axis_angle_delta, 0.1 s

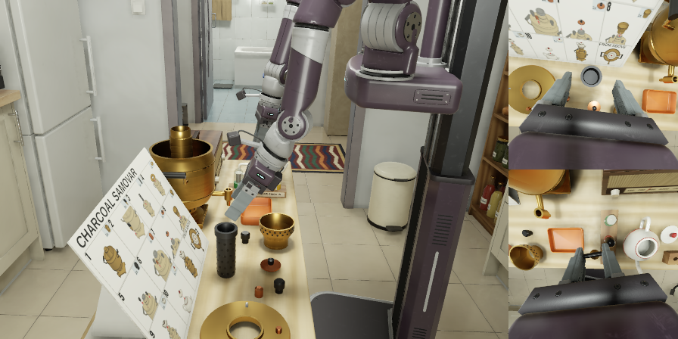R 391 27 189, 21 10 -97, 37 -93 -2, 33. L 348 420 185, 52 7 -85, 13 -99 0, 76. Base. Camera 122 1208 608, 21 -90 -38, -97 -24 2

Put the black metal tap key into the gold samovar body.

right position: 0.3 5.4 0.1; rotation: -0.12 -0.97 -0.19 4.6; gripper: 0.0
left position: 0.0 0.0 0.0
base: 0.0 0.0 0.0
